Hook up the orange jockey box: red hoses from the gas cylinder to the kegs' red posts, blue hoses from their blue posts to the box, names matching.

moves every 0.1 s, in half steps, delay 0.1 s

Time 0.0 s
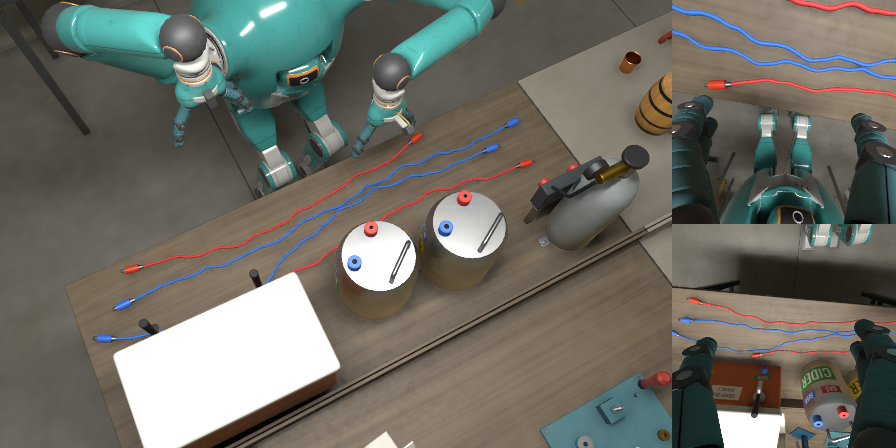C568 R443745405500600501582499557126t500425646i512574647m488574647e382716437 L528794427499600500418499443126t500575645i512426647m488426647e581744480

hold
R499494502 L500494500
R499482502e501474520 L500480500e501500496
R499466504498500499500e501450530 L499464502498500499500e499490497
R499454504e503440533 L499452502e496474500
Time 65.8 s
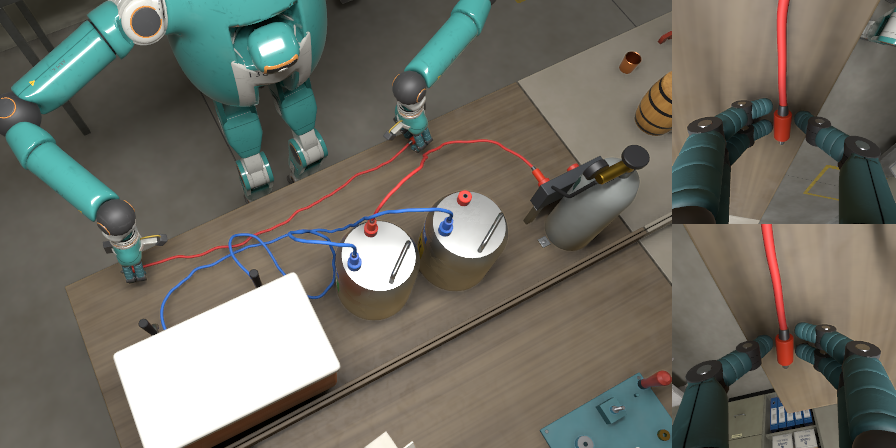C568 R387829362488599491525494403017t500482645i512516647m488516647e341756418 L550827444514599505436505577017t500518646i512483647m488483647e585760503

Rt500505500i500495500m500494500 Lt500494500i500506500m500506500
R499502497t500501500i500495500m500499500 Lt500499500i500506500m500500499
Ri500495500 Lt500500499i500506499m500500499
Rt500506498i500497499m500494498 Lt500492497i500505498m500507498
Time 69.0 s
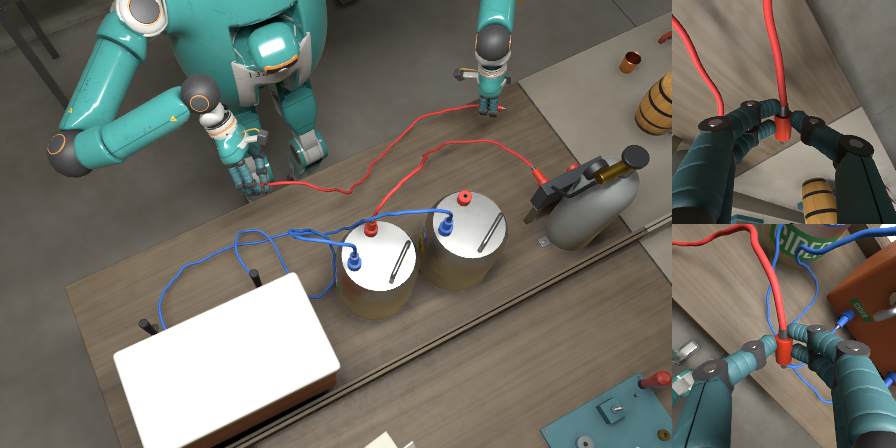C568 R470778392541583463476472407009t500485645i512511646m488513647e379759395 L598801451521598502531491595009t500514645i512489647m488486647e589737524

R597466524495510482500 L551494480503526499500
R598466522495508482500 L549494481505526498500
R596468521495508482500e599486491 L543496478505524498500
R596468521493510481500e598482498 L542498476503524499500
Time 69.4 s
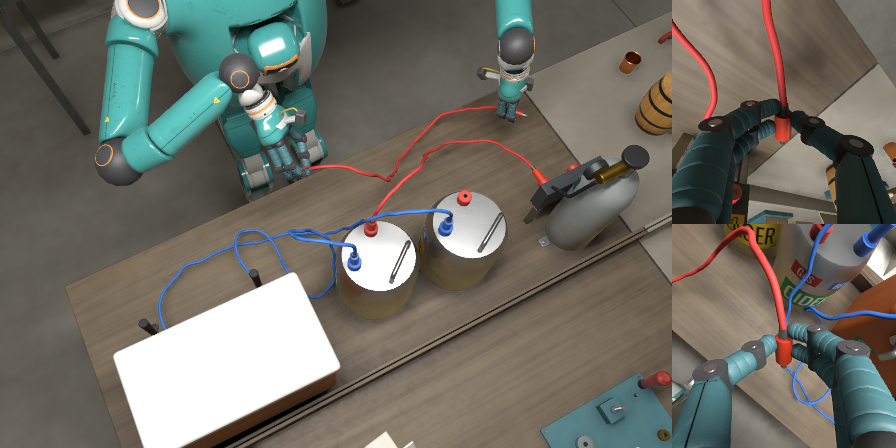C568 R492770397549576457465472411009t500485645i512511646m488513647e402757392 L608799446522597501549488586009t500514645i512489647m488486647e589738520

R599468520493510481500e597486506 L541498475503524499500
R599468520493510481500 L536496475503522499500
R598470517492510479500 L533500476504522500500
R599472515493512477500 L531502477505522498500
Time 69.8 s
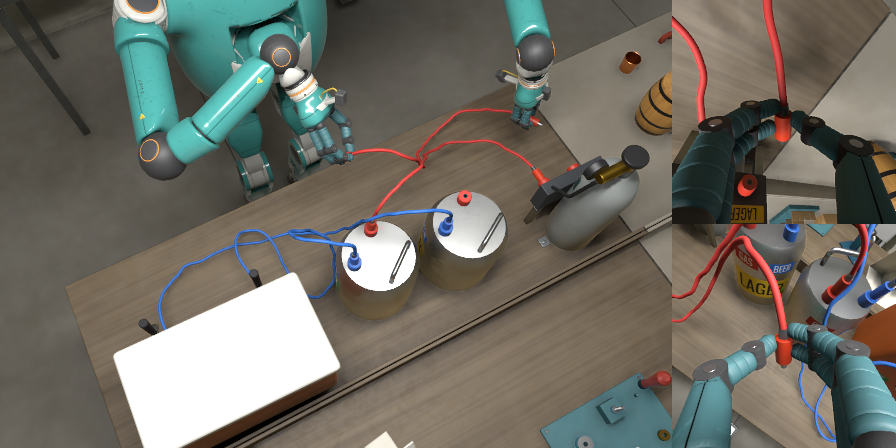C568 R514763401555567449454473415009t500486645i512511646m488513647e423754394 L617799441522597500563486576009t500514645i512489647m488486647e589740514

R600472512493512477500e582486528 L527500475504520497500
R602474508491512476500e578484532 L527500475503520499500
R602476504490514473500e573490537 L524502476503520499500
R601478497490516469500e570496539 L521502479503520499500
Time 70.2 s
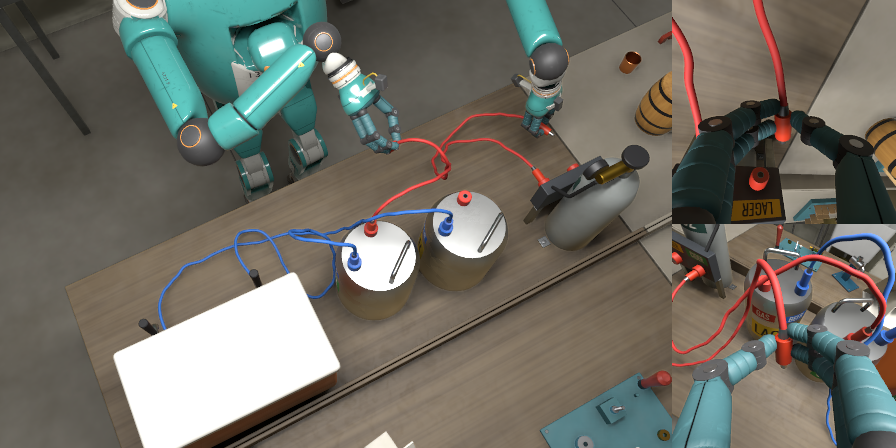C568 R537757403559553439441477422009t500486645i512511646m488513647e442751402 L623799435523597499574483565009t500514645i512489647m488486647e588742508

R592482488488516468500 L518502480503520499500
R583488479488516468500 L516502481503518499500
R570492469489516466500e544528538 L513500482503516499500
R558498461489518466500e538548542 L509502485503516499500
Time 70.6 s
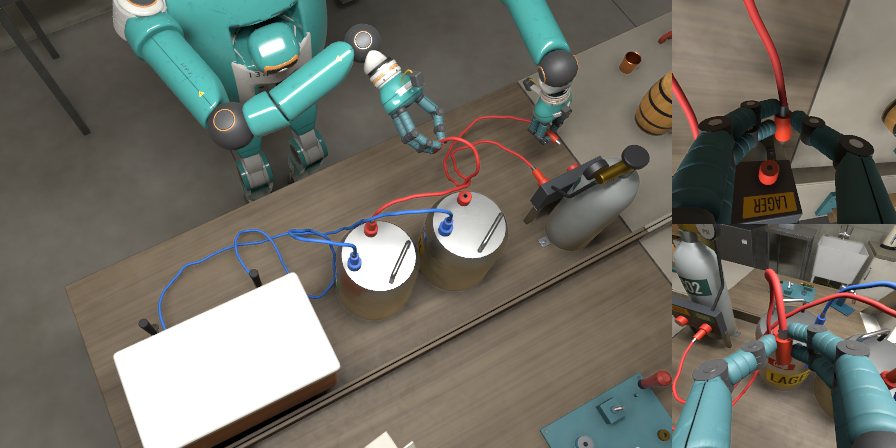C568 R556754399561533428427487433009t500486645i512511646m488513647e454754410 L626800431523597497582482553009t500514645i512489647m488486647e587743503

R544504452488518468500e531560543 L508502488503514499500
R533508449488516470500e522558539 L507502490501512498500
R520512448491512476500e512544530 L505502489500512500500
R512512450495506487500e505530518 L503502493502510501500
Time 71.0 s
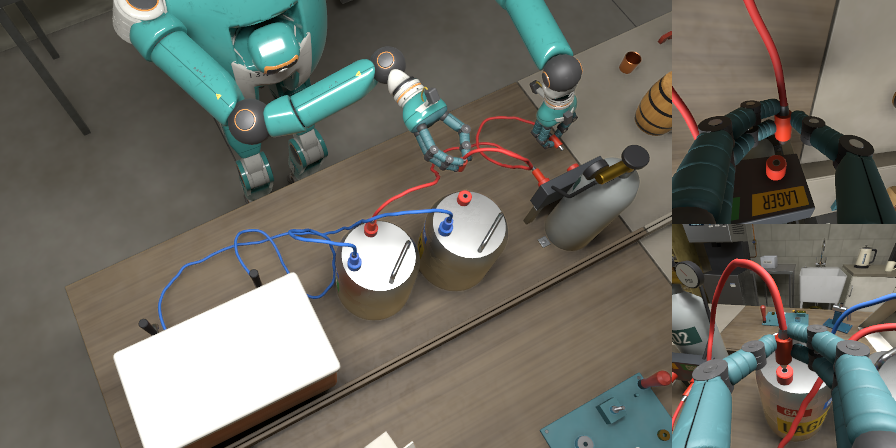C568 R564755388557516419418499443009t500486645i512511646m488513647e459765419 L628801428523597496587481545009t500514645i512489647m488486647e586743500

R506508469498502495500 L502500496
hold
L500498500
hold
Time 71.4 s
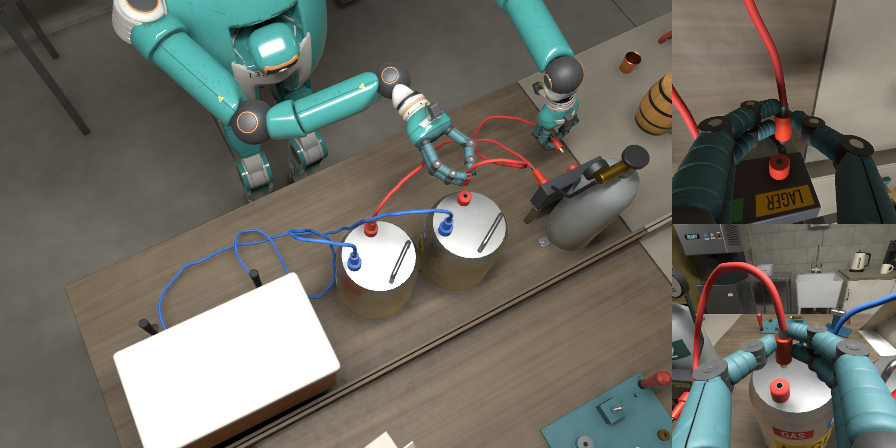C568 R564756384556514418418500443009t500486645i512511646m488513647e459767420 L628801428523597496588480543009t500514645i512489647m488486647e586743499

hold
hold
R499500497
R501498498 L498500499
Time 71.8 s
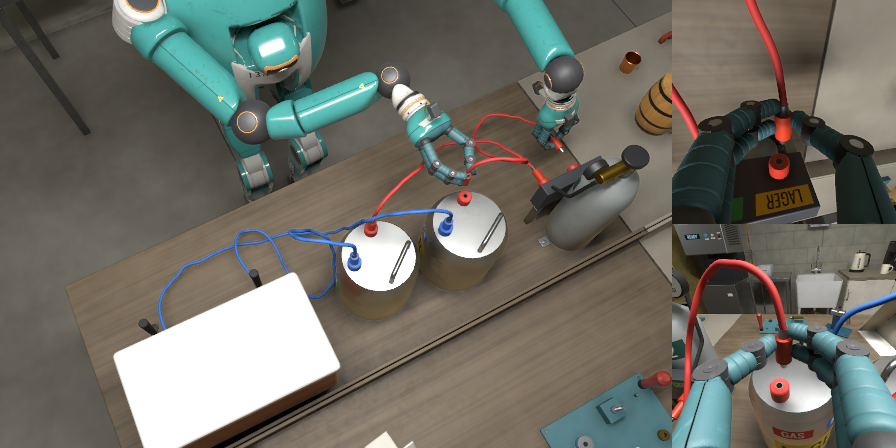C568 R564756384556514418418500443009t500486645i512511646m488513647e459767420 L628801428523597496588480543009t500514645i512489647m488486647e586743499

hold
hold
hold
hold
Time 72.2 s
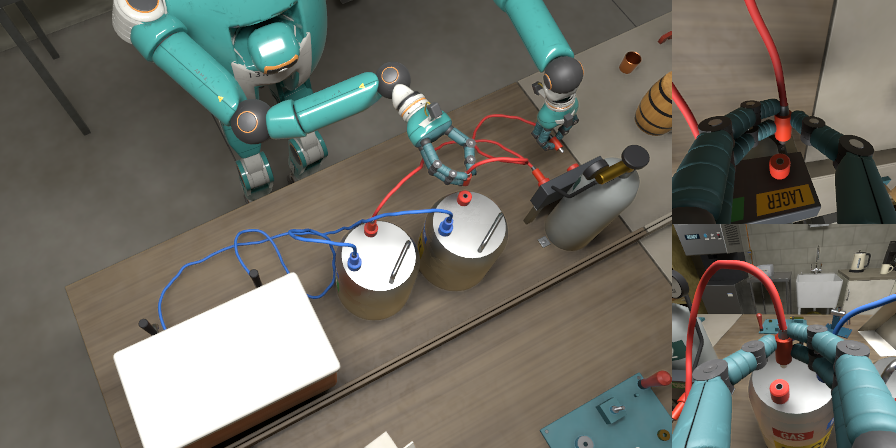C568 R564756384556514418418500443009t500486645i512511646m488513647e459766420 L628801428523597496588480543009t500514645i512489647m488486647e586743499

hold
R504512500e506514511 L503500493500502500500
R510522498499502502500e508524521 L508502484
R510528498e509518519 L509502480500504500500
R512526499496500503500 L509502480498506499500
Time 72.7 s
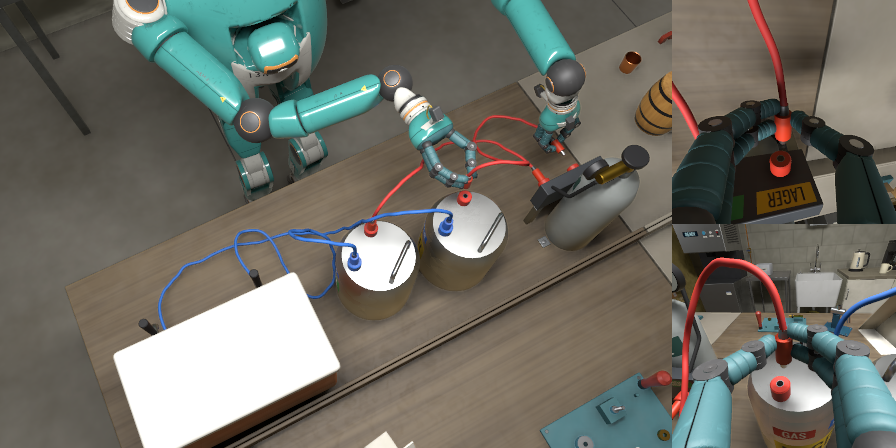C568 R566760384555514418417499444009t500486645i512511646m488513647e461770423 L629801425523597496589481541009t500514645i512489647m488486647e584744495

R509526500496500503500 L509500485499504497500
R506528501498500504500 L508502484
R504524500 L508500484498502499500
R501520498 L506498487
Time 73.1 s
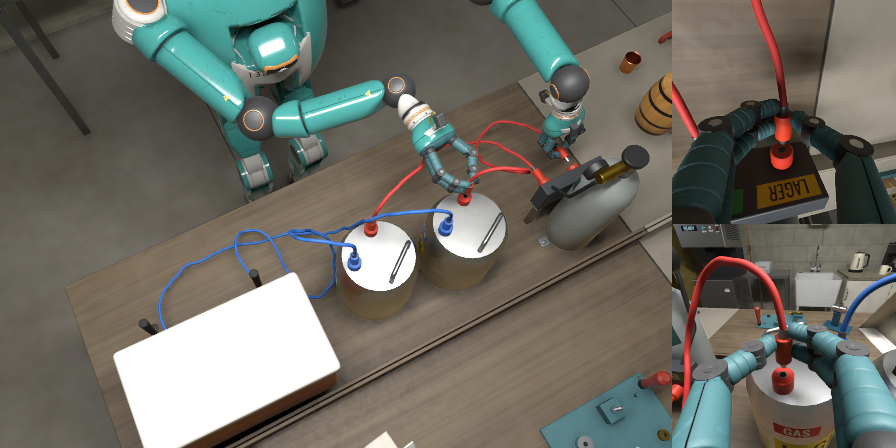C568 R567765384555514418417496444009t500486645i512511646m488513647e462771425 L631801421524597494590480539009t500514645i512489647m488486647e582745491

R500516500 L505498489
R500512500 L505500489
R500512500 L505500489
R500512500 L504500491
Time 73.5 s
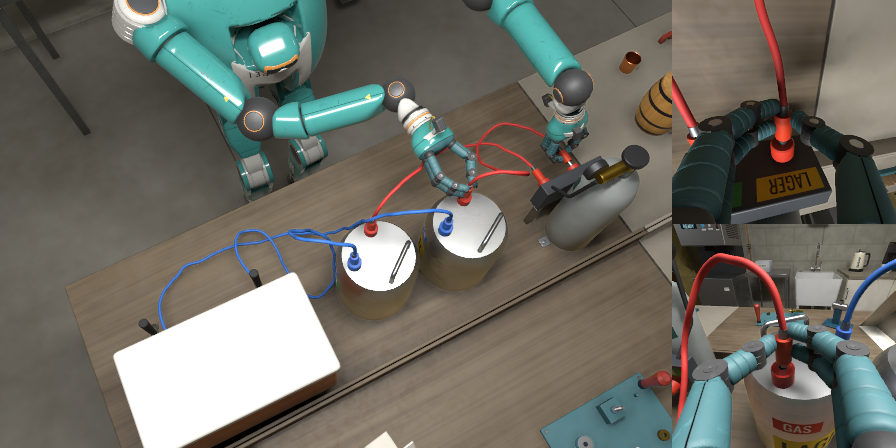C568 R568768384555514418417496444009t500486645i512511646m488513647e461773425 L632801419524597494590480539009t500514645i512489647m488486647e581745487

L503500493
L503498495
hold
hold
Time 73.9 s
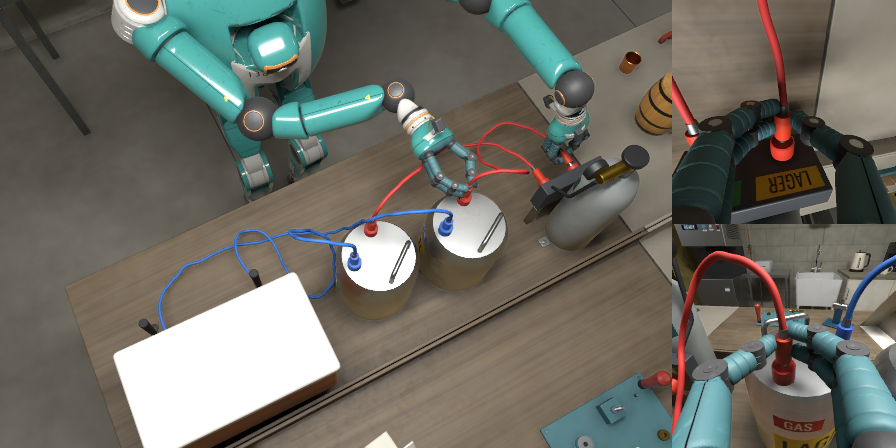C568 R568769384556513418418496444009t500486645i512511646m488513647e461773426 L633801418524597494590480539009t500513645i512489647m488486647e580745485

hold
hold
R500510496502502501500 L502500492
R499514493504502502500 L504500486498500499500
R500516491 L503500484496502498500
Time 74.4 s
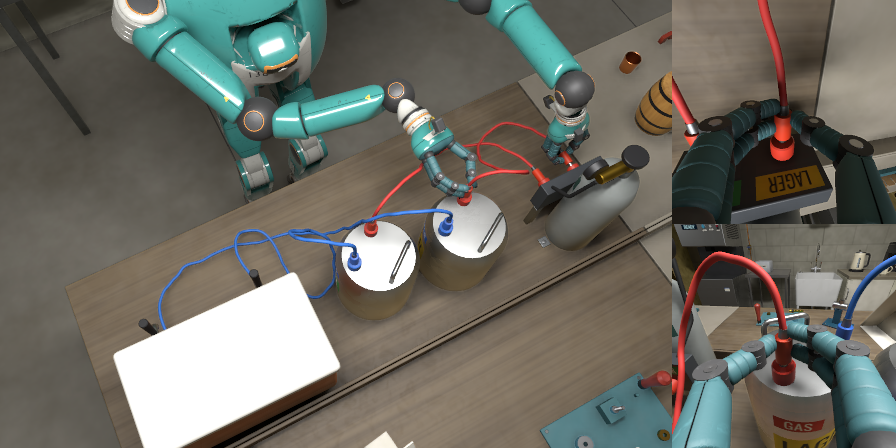C568 R568769384555514418417496444009t500486645i512511646m488513647e461773426 L633802418524597494590480539009t500514645i512489647m488486647e579745484

R500520491503502504500 L501500483
R501524489 L503500479496502498500
R500526487505502503500 L504500478
R498530486 L504500473496502500500
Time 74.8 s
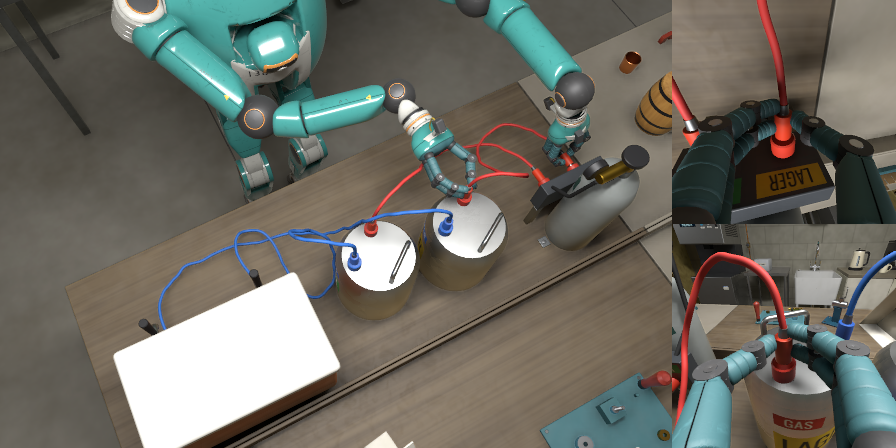C568 R568771384555515418417496444009t500485645i512511646m488513647e462773427 L633802417524597493590480539009t500514645i512489647m488486647e578745482

R499526484505502504500 L503500475496502500500
R499528484
L502500477
hold
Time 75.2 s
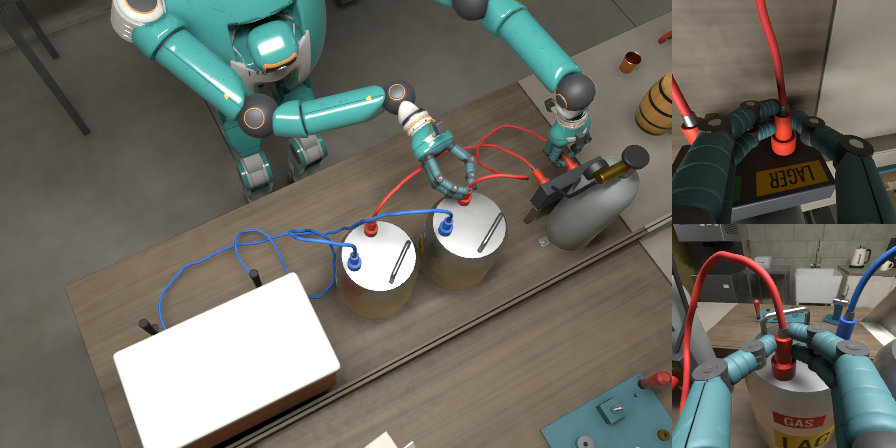C568 R568771384555515418417496444009t500485645i512510646m488513647e462773427 L633802416524597493590480539009t500514645i512489647m488486647e577745481

hold
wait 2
R498512490 L501500489
R499498497e504490497 L499502502
R500496500e504490497 L498502504
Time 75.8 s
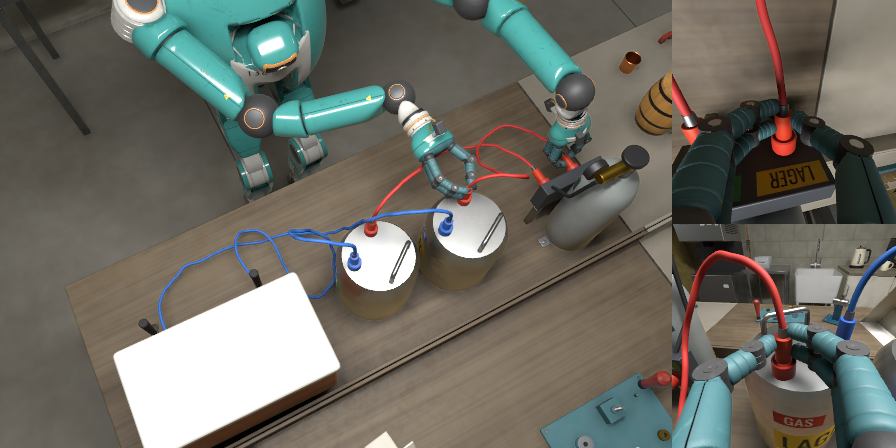C568 R568771384555516418417496444009t500485645i512510646m488513647e462773426 L633802416524597492590480539009t500514645i512489647m488486647e579746484

R498498499502502501500
hold
hold
R499502497t500521489i500485493m500482491 L499500497t500478489i500516492m500518492
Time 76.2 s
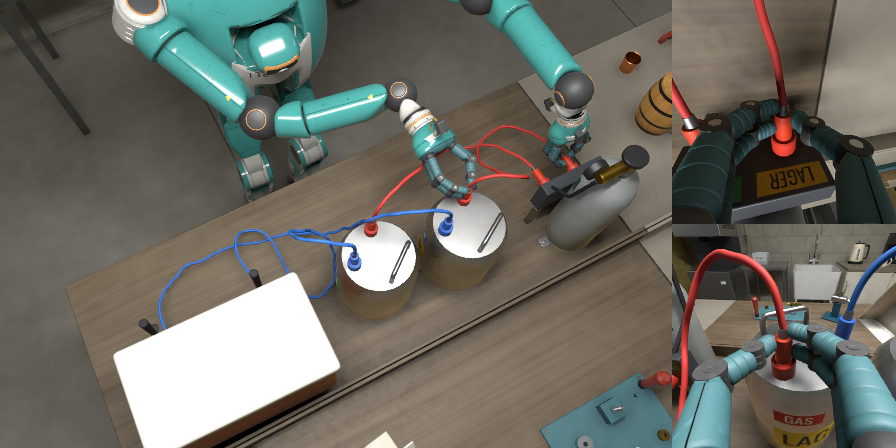C568 R568771384554518417417496445009t500485645i512510646m488513647e462772426 L633802416525597491590481538009t500514645i512489647m488486647e580745486

R498504499t500507495i500499497m500496496 L500500496t500493496i500502497m500505497
R497504501t500489500i500514500m500512499 L500500496t500511499i500487499m500489499
R496502505t500483501i500516501m500516500 L497494496t500518500i500481500m500484499
R485500522t500482501i500520501m500519500 L493476501t500520501i500480501m500482500
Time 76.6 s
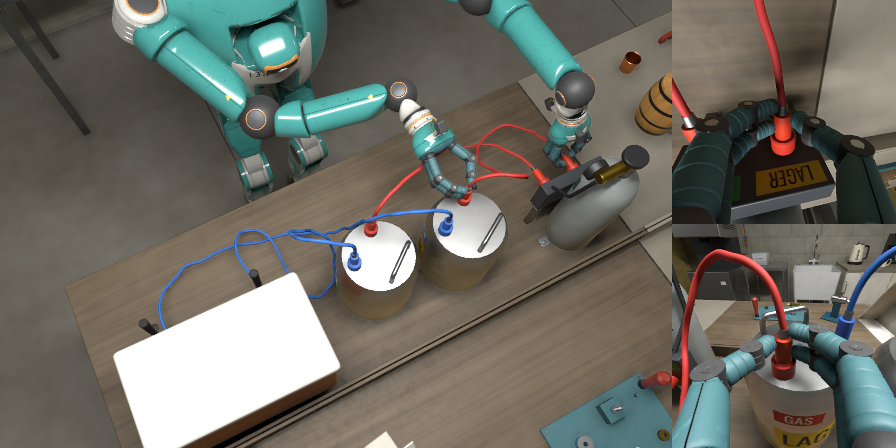C568 R568771384554517417417496445018t500481644i512516645m488517646e462773426 L633801416524597491590481538017t500517644i512484646m488482646e580745485

R474496541t500489501i500512501m500511501 L489460508t500512501i500489501m500489501
R460488561t500497500i500506500m500504500e479528492 L484446524t500504500i500496500m500496500e519468540
R449482571500498500500e475528488 L480440537e524464558
R441472569499486502500e460530477 L483440545t500499500e522468561
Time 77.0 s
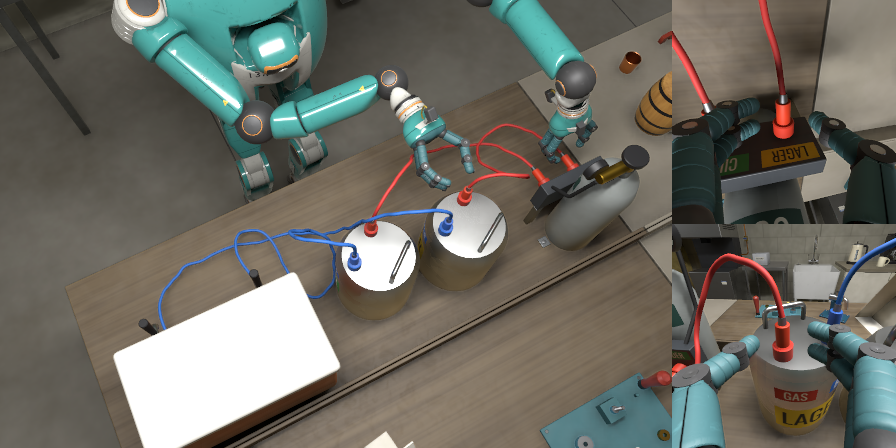C568 R560768394554517418417496445046t500468646i512531647m488531647e457778424 L631791419525596491590480538046t500532645i512469647m488469647e584739494

R436462565499474502500e447528466 L485444546
R432454554500466500500e442520459 L489454543
R435448545502464501500e443510456 L490468535
R445452532501470503500e453500463 L495486520
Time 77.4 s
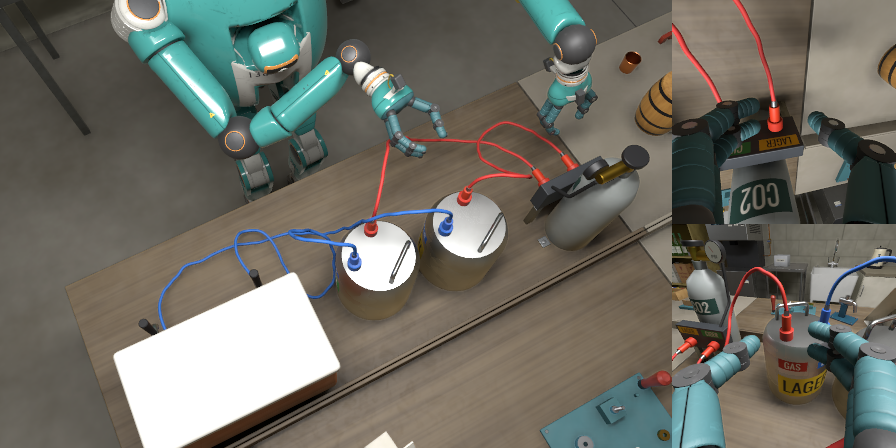C568 R546758408570517430430496429045t500468646i512531647m488530647e445783416 L627779429525596491590480538045t500532645i512469646m488469646e587733505

R459458521499478502500e467494471
R480476510500488500500 L503500499
hold
hold
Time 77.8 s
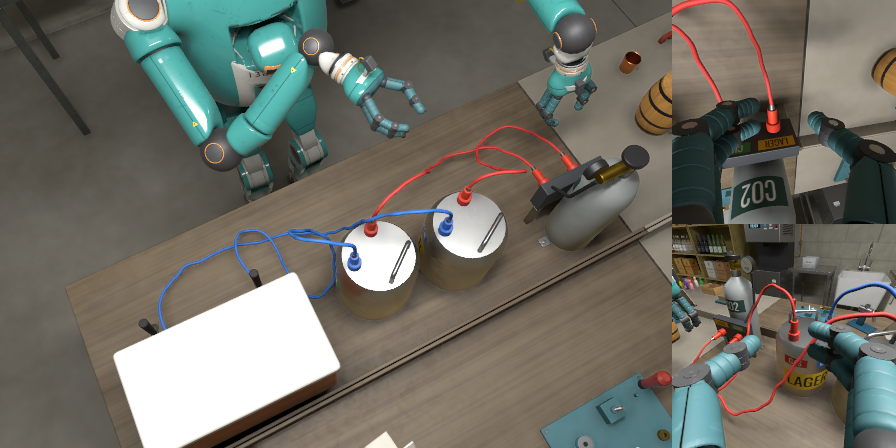C568 R539751412579518441440496420045t500468646i512531647m488530647e441782412 L627778430525596491590480538045t500532645i512469646m488469646e587733505

hold
hold
hold
hold
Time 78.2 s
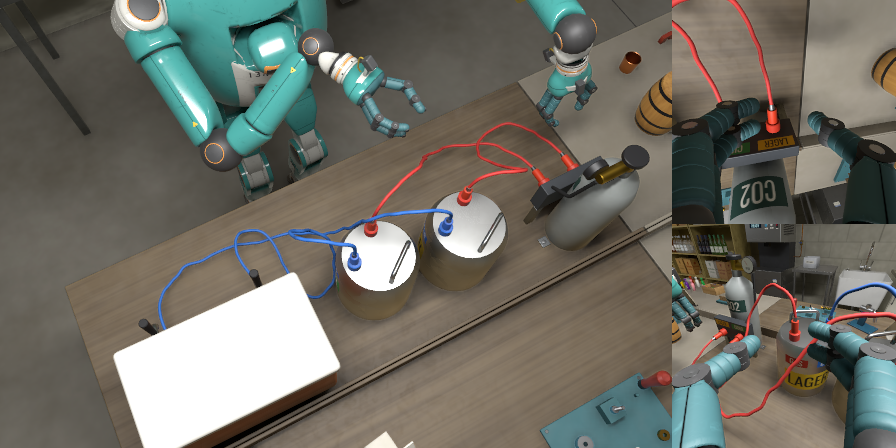C568 R539751412578518441440496420045t500468646i512531647m488530647e441782412 L627777431525596491590480538045t500532645i512469646m488469646e587733505

hold
hold
hold
hold
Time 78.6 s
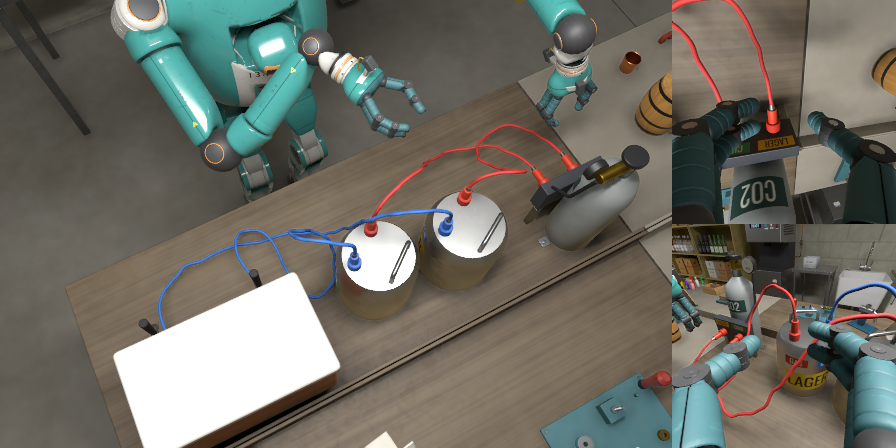C568 R539751412578518441440496420045t500468646i512531647m488530647e441782412 L627778430525596491590480538045t500532645i512469646m488469646e587733505

hold
hold
R474504490t500503500i500497500m500498500
R444508478t500505500i500495500m500495500
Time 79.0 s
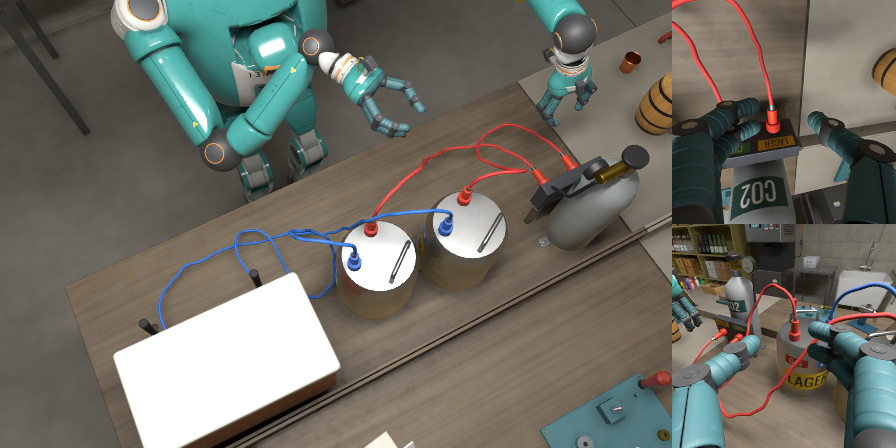C568 R539751412579518441440496420045t500468646i512531647m488530647e439783412 L627778430525596491590480538045t500532645i512469646m488469646e587733505

R421512465501502498500t500505500i500495500e425524476
R408514457t500505500i500495500m500495500e407524472
R405516449499502497500t500505500i500495500m500495500e396526477
R409520444t500503499i500497499m500498499e390524484
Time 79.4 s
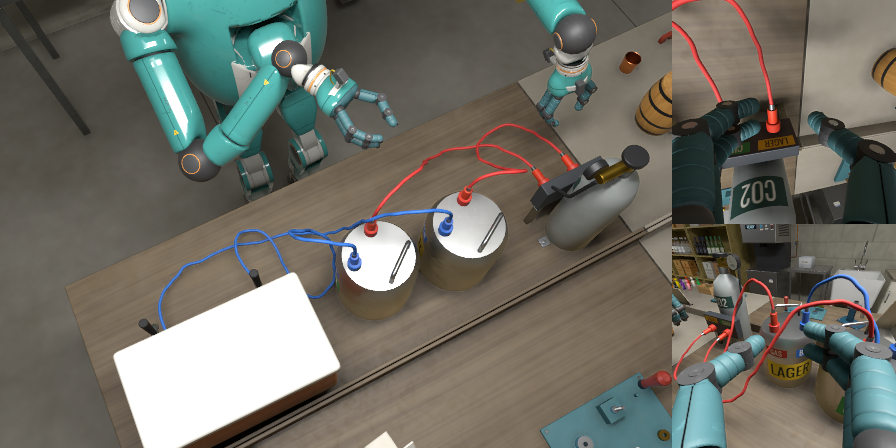C568 R521754403578517440439497420034t500474645i512525647m488525646e420789407 L627778430525596491590480538045t500532645i512469646m488469646e587733505

R416518439501502498500t500510497i500493498m500493498e389516492
R421520432501504498500t500503500i500498500m500498500e387512500
R427524424499504497500t500506498i500496499m500495499e389508505
R440526416500504496500t500496501i500502501m500502501e401502509
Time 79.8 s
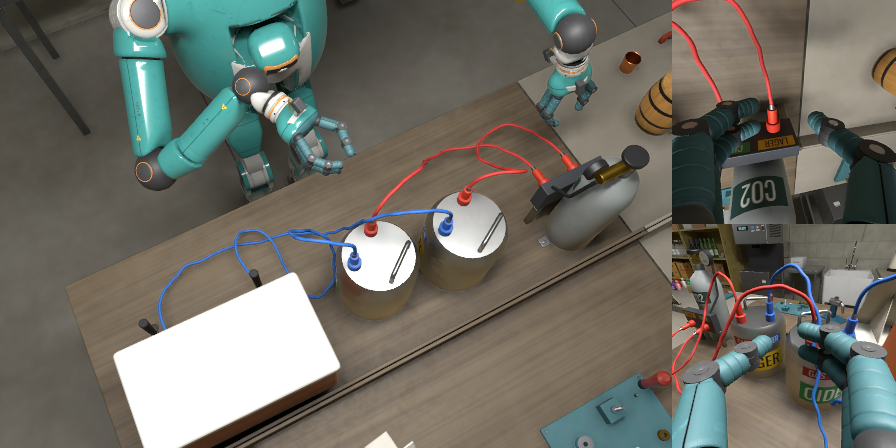C568 R502758389577515438438498422022t500481644i512520646m488521646e395791406 L627777430525596491590480538045t500532645i512469646m488469646e586733505

R457526407502504496500t500496501
R476524400500504496500
R502526397
R523524405e510484487
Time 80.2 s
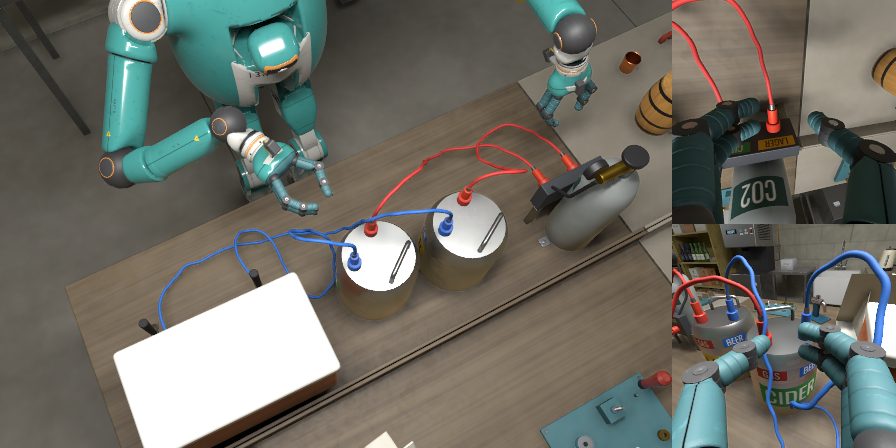C568 R494765367576514436436500424027t500477645i512522646m488522646e384791407 L627777430525596491590480538045t500532645i512469646m488469646e587733505

R535516426
R534512452
R521506479
R507500494
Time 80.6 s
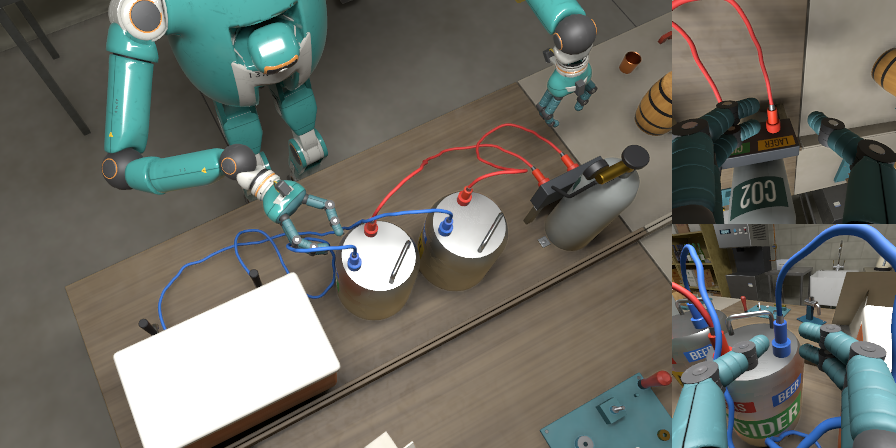C568 R501768353576514436436500423028t500477645i512522646m488522646e389789405 L627778430525596491590480538045t500532645i512469646m488469646e587733505

hold
hold
R514504493t500502500i500498500m500498500
R529508485502500501500t500503500
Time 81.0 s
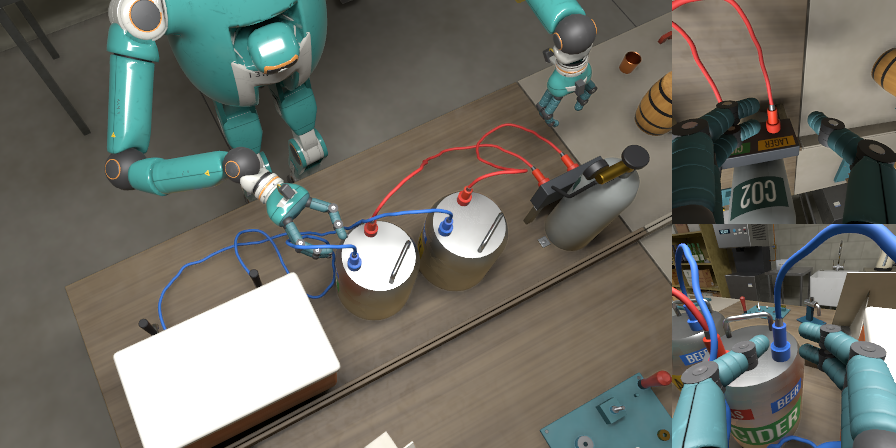C568 R502768352576513436435500424027t500477645i512522646m488522646e390789405 L627778430525596491590480538045t500532645i512469646m488469646e587733505

R536508479t500502500
R535506477t500504499i500497499m500497499
R526506481t500499500i500500501m500499500e525492494
R515504487e514492493
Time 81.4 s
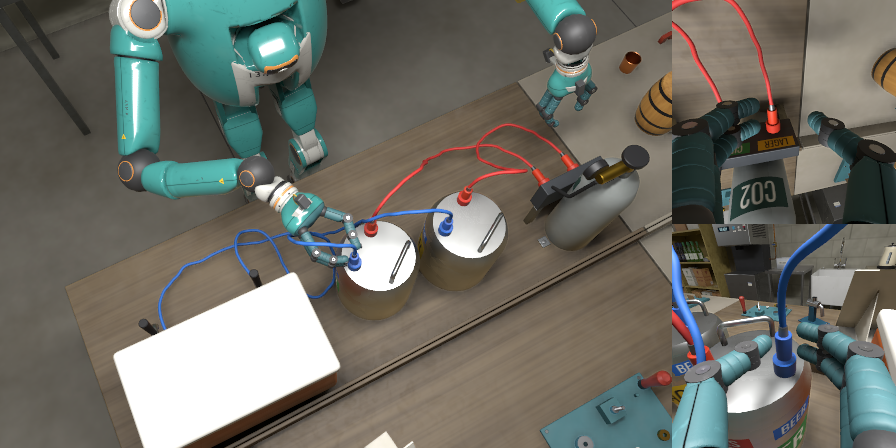C568 R510770348576514436436500423021t500481645i512519646m488519646e397788403 L627778430525596491590480538045t500532645i512469646m488469646e587733505

R508502493t500498501i500501501m500501501
hold
R500498500
hold
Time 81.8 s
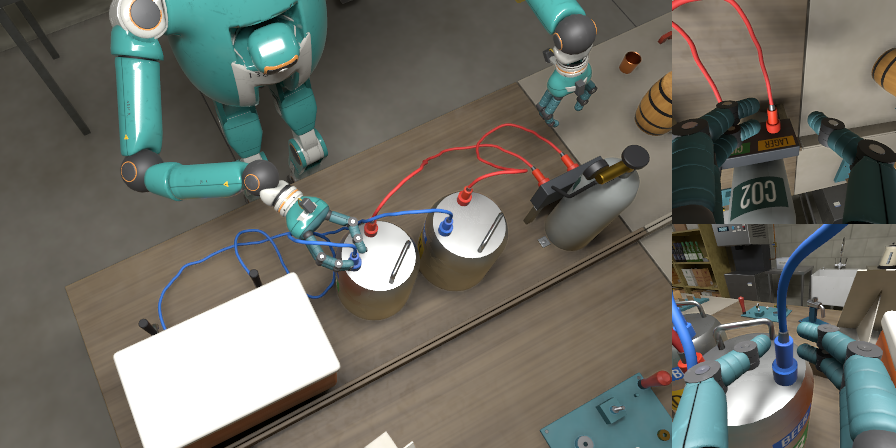C568 R511770347576514436436500423025t500479646i512520647m488520647e398787403 L627778430525596491590480538045t500532645i512469646m488469646e587733505

Rt500505500i500495500m500496500
Ri500494500m500495500
R499500502t500506500i500494500m500495500
Rt500505500i500494500m500495500
Rt500501500i500494500m500495500
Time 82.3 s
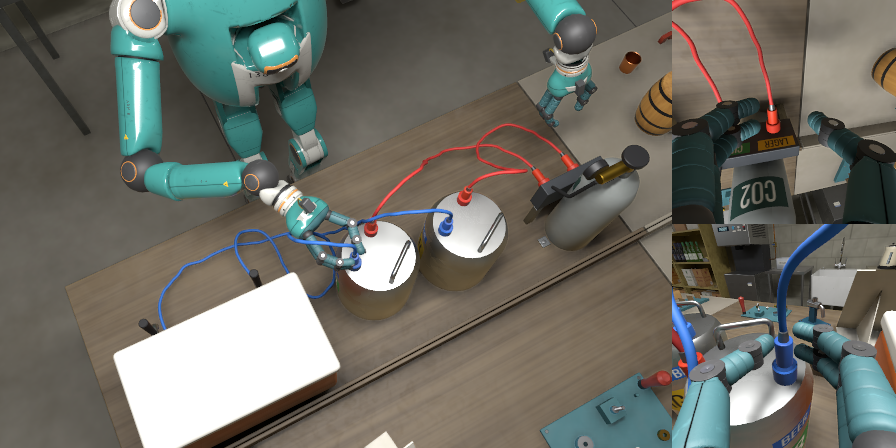C568 R510770347576514436436500423015t500483646i512515647m488516647e398787403 L627778430525596491590480538045t500532645i512469646m488469646e587733505

Ri500494500m500499500
Ri500493499
Rt500508497i500496498m500495498
Rt500517493i500489494m500487495
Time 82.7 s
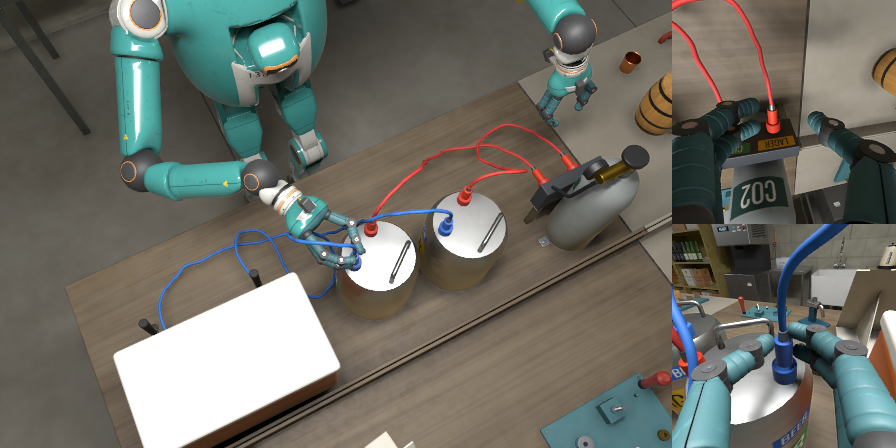C568 R510770347576514436436500424013t500483646i512510648m488515647e398787403 L627778430525596491590480538045t500532645i512469646m488469646e587733505

Rt500526488i500482491m500480492
Rt500527486i500481490m500479491
hold
hold
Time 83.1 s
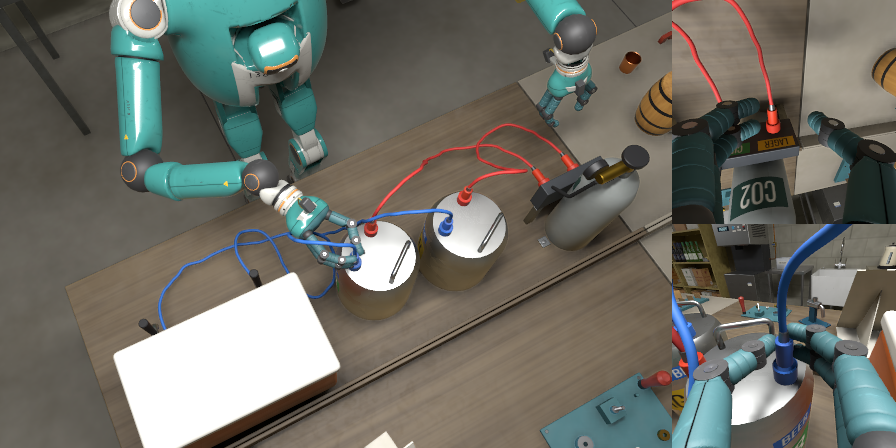C568 R511770347576514436436500423009t500486645i512510646m488514647e398787403 L627778430525596491590480538045t500532645i512469646m488469646e587733505

R498506499502502501500
R499512497
R497516496503502504500
R498522495
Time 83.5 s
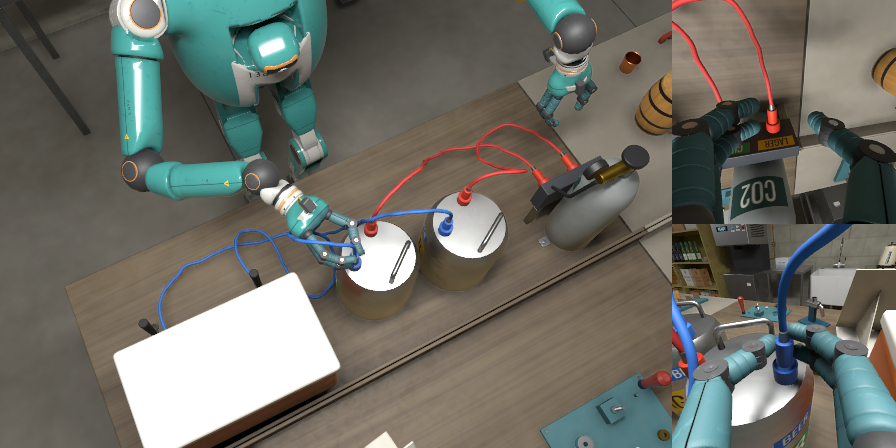C568 R510770347575515436435500424009t500486645i512510646m488514647e398787403 L627778431525596491590480538045t500532645i512469646m488469646e587733505

R499528493505502504500
R496530494
R495534491506502505500
R495538491
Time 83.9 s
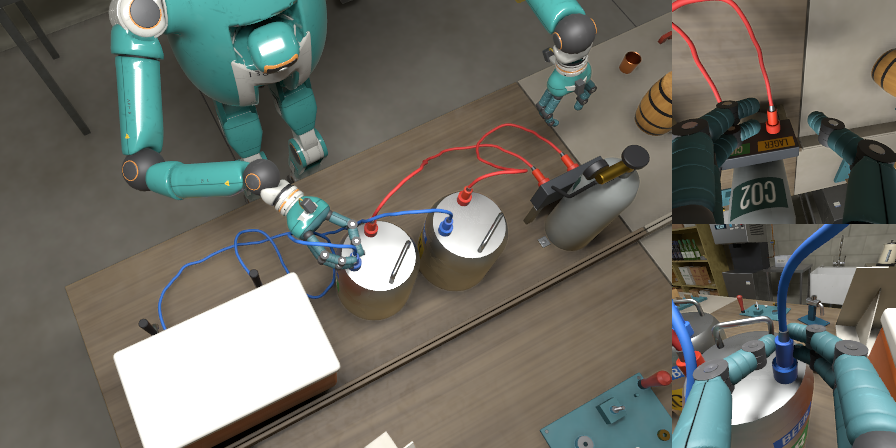C568 R511771347575516436435501424009t500486645i512510646m488514647e399787403 L627778431525597491590480538045t500532645i512469646m488469646e587733505

R495538491
hold
R495538491
hold
R495534491
R497516496
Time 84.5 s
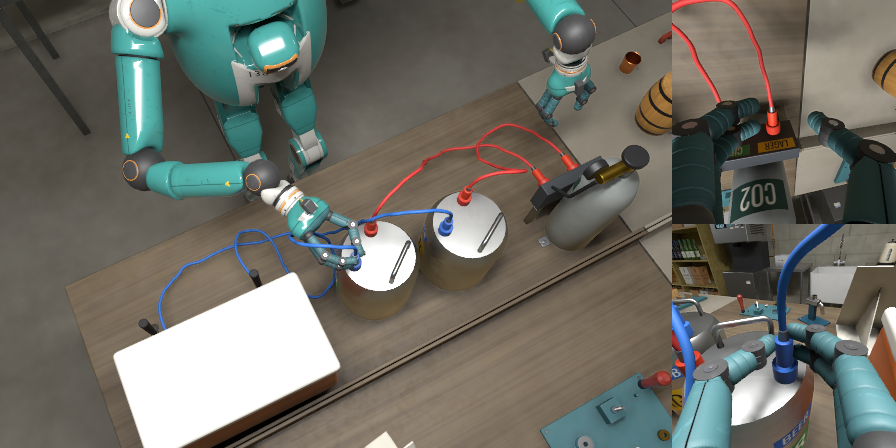C568 R511771347575516436435500424009t500486645i512510646m488514646e399787403 L627778431525597491590480538045t500532645i512469646m488469646e587733505

R500500500e502486492
R500496500
hold
hold
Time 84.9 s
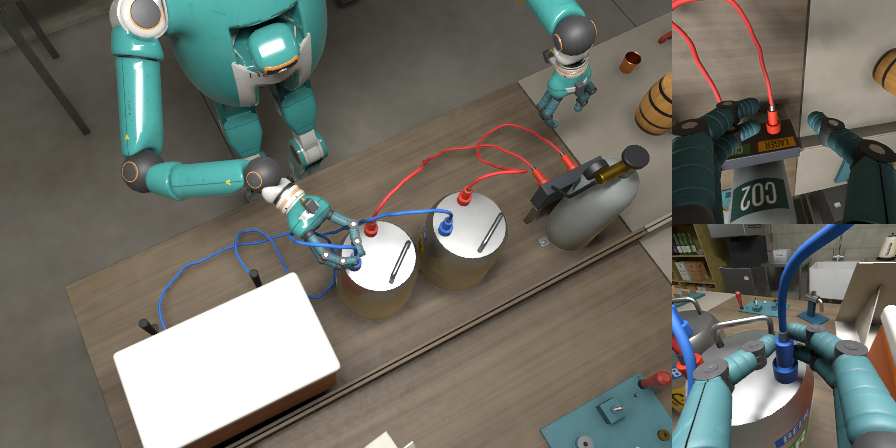C568 R511771347574519436434501425009t500486645i512509646m488514647e399786402 L627778430525597491590480538045t500532645i512469646m488469646e587733505

hold
R500498500500500500500
hold
R499500502t500522489i500484492m500482492
